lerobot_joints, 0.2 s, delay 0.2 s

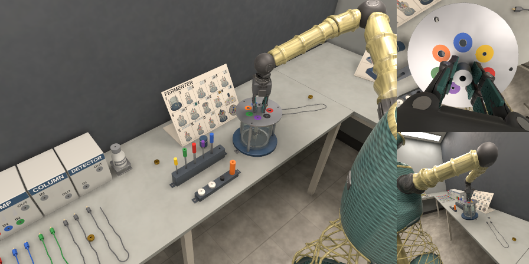R joints 151 72 18 124 -83 -73 -65, 553 -449 226, -1 -1 -100, -97 -26 1, 28. Torso joints 724. Base. Camera 426 694 1112, 26 -68 -68, -94 -33 -3
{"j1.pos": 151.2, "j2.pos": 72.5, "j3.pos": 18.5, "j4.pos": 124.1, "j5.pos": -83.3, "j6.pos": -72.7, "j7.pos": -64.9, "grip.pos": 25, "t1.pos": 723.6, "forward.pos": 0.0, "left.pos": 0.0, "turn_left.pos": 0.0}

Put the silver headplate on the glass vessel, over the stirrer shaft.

{"j1.pos": 150.5, "j2.pos": 72.3, "j3.pos": 18.1, "j4.pos": 124.3, "j5.pos": -83.9, "j6.pos": -71.7, "j7.pos": -64.6, "grip.pos": 0, "t1.pos": 723.9, "forward.pos": 0.1, "left.pos": 0.0, "turn_left.pos": 0.0}
